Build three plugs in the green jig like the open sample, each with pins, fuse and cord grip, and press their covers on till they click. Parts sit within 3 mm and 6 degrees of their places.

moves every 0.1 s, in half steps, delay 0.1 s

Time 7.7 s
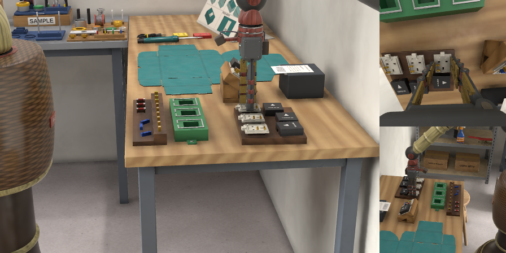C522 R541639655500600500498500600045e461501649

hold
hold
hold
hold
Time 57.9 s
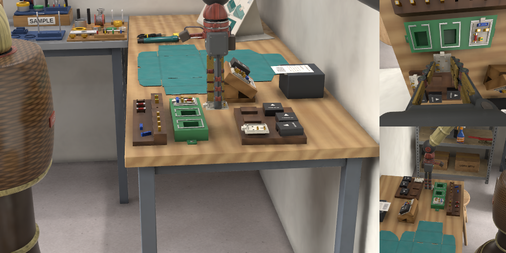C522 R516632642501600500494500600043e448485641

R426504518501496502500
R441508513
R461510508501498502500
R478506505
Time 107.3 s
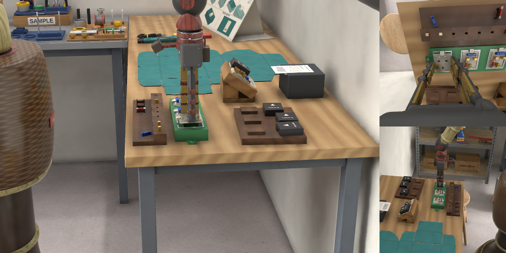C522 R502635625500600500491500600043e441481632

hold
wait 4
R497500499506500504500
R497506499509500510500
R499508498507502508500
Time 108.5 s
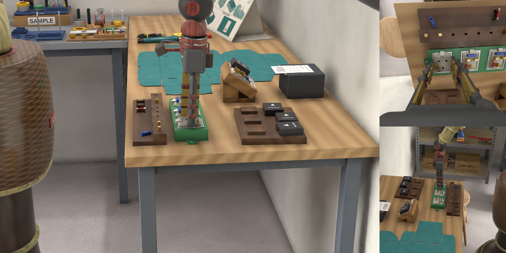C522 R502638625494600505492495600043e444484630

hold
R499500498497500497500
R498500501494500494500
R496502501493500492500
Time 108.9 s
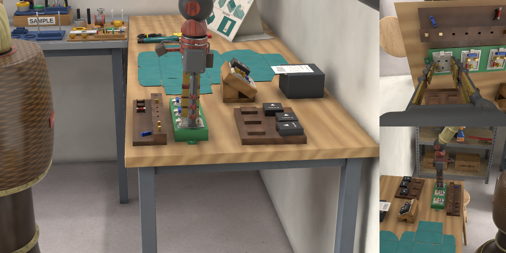C522 R502638625495600504492496600043e444484631

R496502501496500493500
hold
hold
hold
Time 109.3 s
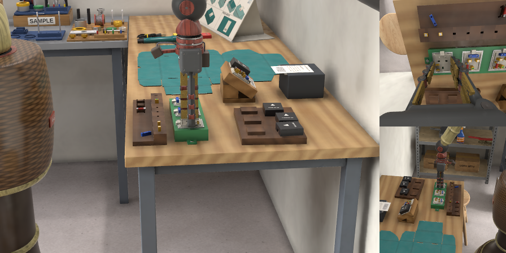C522 R502638625500600500492500600043e443483632

hold
hold
R497498499499500498510
R497498499499500498506
R498498501500500500500
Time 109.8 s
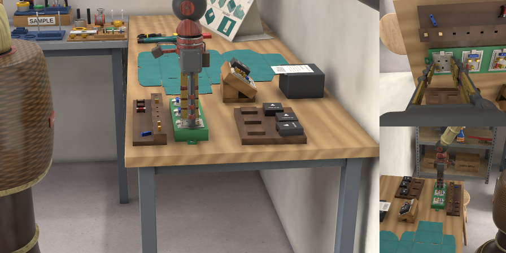C522 R502638625500600500492500600043e443483632

hold
hold
R497498499
hold
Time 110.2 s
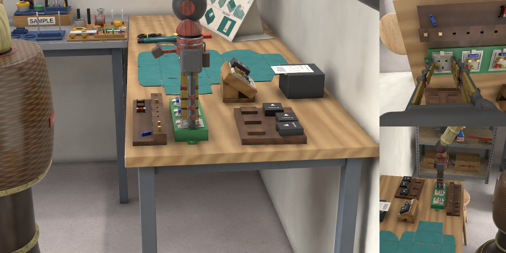C522 R502639625500600500492500600047e443483632

hold
hold
hold
R500484500
R497470503500500500467
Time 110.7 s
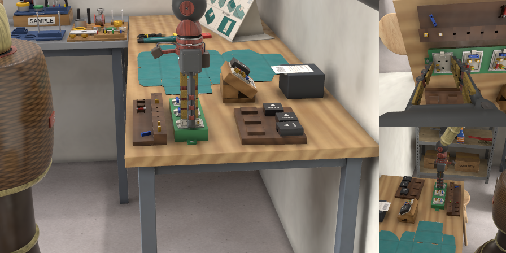C522 R502639625500600500492500600049e443483632

R488464516
R478470535
R469482560
R459494581
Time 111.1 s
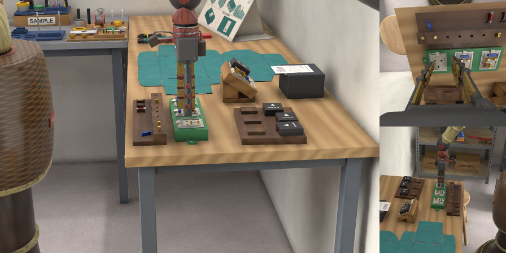C522 R500633629500600500492500600049e438479635

R453502589
R453502589
R453502589
R456500584
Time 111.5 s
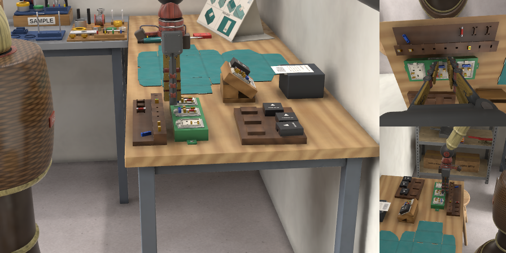C522 R489633650500600499492501600020e434475645

R460502572
R468500558
R479500538
R486498521
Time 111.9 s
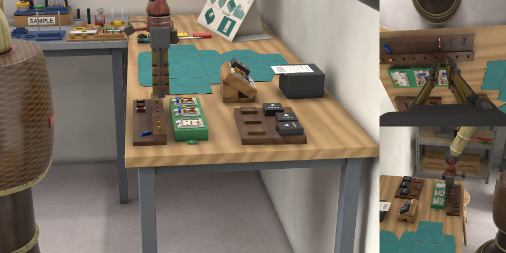C522 R481634665500600499492501600016e430474654

R492498509
hold
hold
hold
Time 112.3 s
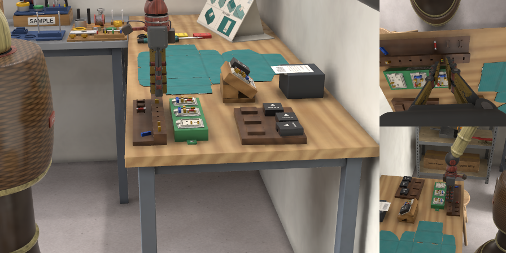C522 R480634667500600500492500600016e430474656

hold
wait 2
R499496496
hold
hold
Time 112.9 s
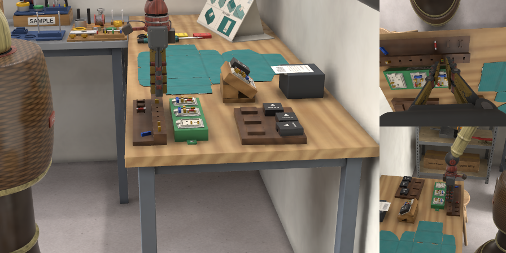C522 R480634667500600500492500600016e430474655

hold
R499510496e520508502
R499520496e526516502
R499520496
R499514496
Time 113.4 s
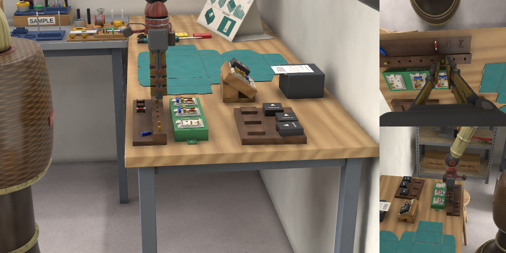C522 R480636666500600500492500600016e432475656

hold
R497498499
R497496499500500500483
hold
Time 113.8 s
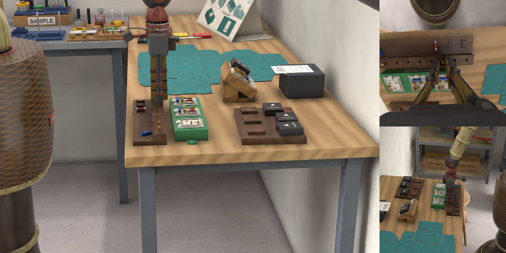C522 R480639666500600500492500600016e433477656

hold
hold
hold
hold
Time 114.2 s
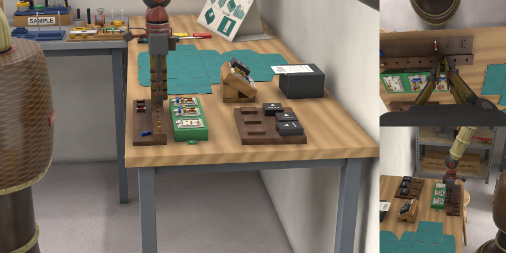C522 R480639666500600500492500600011e433477656

hold
hold
hold
hold
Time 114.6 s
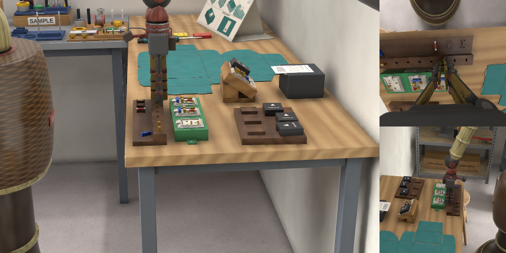C522 R480639666500600500492500600006e433477656

hold
hold
R497486499
R497472499
R497458499
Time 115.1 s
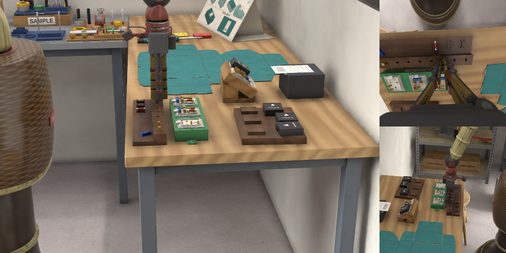C522 R480637666500600500492500600006e433476656

R501452496
R511452482
R524460463
R539476437500500500500
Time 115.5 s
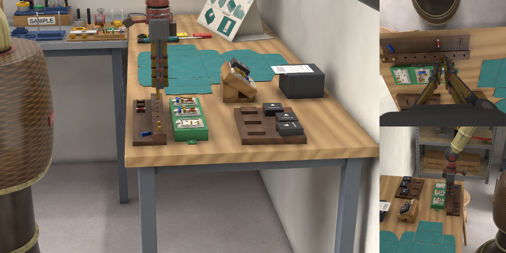C522 R482627664500600500492500600006e428470654

R550492419
R555498411
R555498411
R551500412
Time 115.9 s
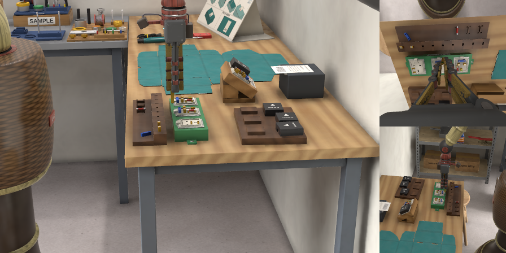C522 R493626647499600501492499600005e432472645

R550500414
R546500426
R535500440
R523500459
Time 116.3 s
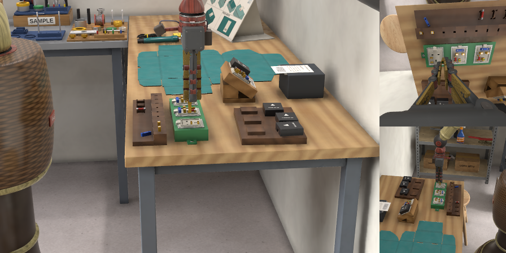C522 R504627630499600501492499600005e438476636

R514500477
R505498490
hold
hold
